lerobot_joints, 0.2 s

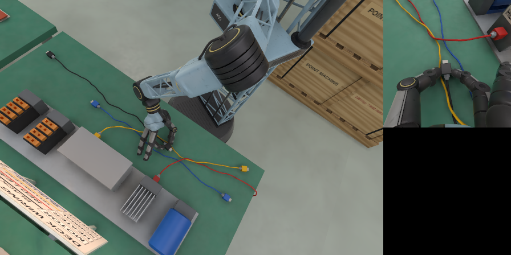R joints -39 75 -35 116 110 77 -88, 552 248 874, -4 68 -73, 99 12 6, 21, tips 0 -25 176, 30 120 161, 0 20 177, -30 122 159. Torso joints 730. Base. Camera 787 493 1825, -37 -25 -90, -84 50 21
{"j1.pos": -39.4, "j2.pos": 75.1, "j3.pos": -34.8, "j4.pos": 115.9, "j5.pos": 110.1, "j6.pos": 76.6, "j7.pos": -87.9, "grip.pos": 14, "thumb_x.pos": 0.0, "thumb_y.pos": -24.8, "thumb_z.pos": 175.7, "index_x.pos": 30.3, "index_y.pos": 120.0, "index_z.pos": 161.2, "middle_x.pos": 0.0, "middle_y.pos": 19.9, "middle_z.pos": 177.5, "ring_x.pos": -30.3, "ring_y.pos": 121.9, "ring_z.pos": 159.0, "t1.pos": 729.6, "forward.pos": 0.0, "left.pos": 0.0, "turn_left.pos": 0.0}

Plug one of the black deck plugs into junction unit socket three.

{"j1.pos": -39.7, "j2.pos": 73.3, "j3.pos": -35.6, "j4.pos": 117.3, "j5.pos": 109.2, "j6.pos": 76.6, "j7.pos": -87.7, "grip.pos": 3, "thumb_x.pos": 0.0, "thumb_y.pos": -5.0, "thumb_z.pos": 168.0, "index_x.pos": 30.3, "index_y.pos": 113.1, "index_z.pos": 167.0, "middle_x.pos": 0.0, "middle_y.pos": -8.9, "middle_z.pos": 164.6, "ring_x.pos": -30.3, "ring_y.pos": 114.0, "ring_z.pos": 165.0, "t1.pos": 729.8, "forward.pos": 0.2, "left.pos": 0.0, "turn_left.pos": 0.0}
